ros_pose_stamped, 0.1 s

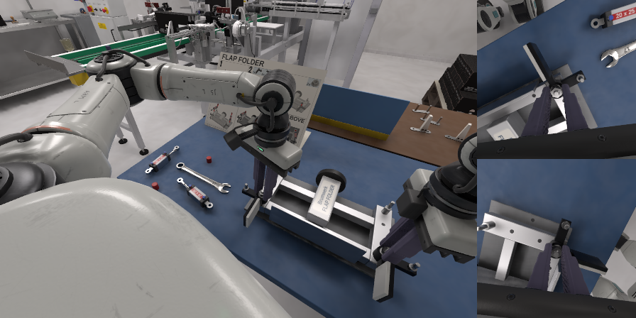R 462 -21 83, 0 -1 -100, -90 -45 0, 17. L 389 251 83, 0 0 -100, 6 100 0, 21. Base. Camera 127 61 482, 50 54 -67, 73 -68 0
right_pose: {position: {x: 0.4624, y: -0.0207, z: 0.0829}, orientation: {x: 0.850, y: -0.527, z: 0.003, w: 0.001}}
right_gripper: {position: 0.0174}
left_pose: {position: {x: 0.3892, y: 0.2509, z: 0.0831}, orientation: {x: 0.029, y: 1.000, z: 0.000, w: 0.001}}
left_gripper: {position: 0.0207}
base: {forward: 0.0000, left: 0.0000, turn_left: 0.000}

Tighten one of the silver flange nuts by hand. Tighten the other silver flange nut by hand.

right_pose: {position: {x: 0.4623, y: -0.0193, z: 0.0829}, orientation: {x: 0.848, y: -0.530, z: 0.002, w: 0.000}}
right_gripper: {position: 0.0304}
left_pose: {position: {x: 0.3892, y: 0.2507, z: 0.0833}, orientation: {x: 0.033, y: 0.999, z: 0.000, w: 0.001}}
left_gripper: {position: 0.0300}
